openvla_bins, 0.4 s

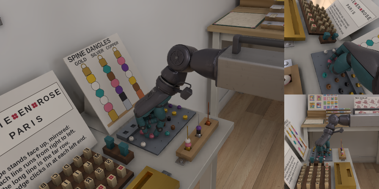R 28 110 748, 16 87 46, -99 16 3, 0, tips 15 38 121, 16 63 122, 6 34 81, -8 30 74, -17 31 65. Base. Camera 1300, -11 -85 -51

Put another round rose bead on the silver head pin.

127 127 126 128 128 128 1 128 129 128 128 128 128 129 127 124 128 127 125 128 128 125 128 128 128
